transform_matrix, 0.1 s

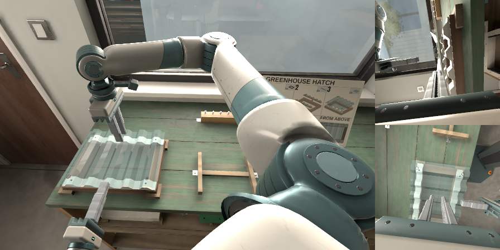R 568 -186 196, 0 0 -100, -68 74 0, 24. L 505 -58 88, 69 -72 0, 0 0 -100, 3. Base. Head -45 44. Camera 112 -59 644, 51 -51 -70, -71 -71 0
right matrix: -0.737 -0.676 0.002 0.568 -0.676 0.737 0.003 -0.186 -0.004 0.001 -1.000 0.196; gripper: 0.024
left matrix: -0.722 0.001 0.692 0.505 -0.692 -0.002 -0.722 -0.058 0.001 -1.000 0.002 0.088; gripper: 0.003
base: 0.000 0.000 0.000
head: -0.786 0.768

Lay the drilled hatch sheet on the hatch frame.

right matrix: -0.736 -0.676 0.003 0.568 -0.676 0.737 0.002 -0.187 -0.004 0.000 -1.000 0.196
left matrix: -0.728 0.006 0.686 0.509 -0.686 -0.008 -0.728 -0.056 0.001 -1.000 0.010 0.083; gripper: 0.000
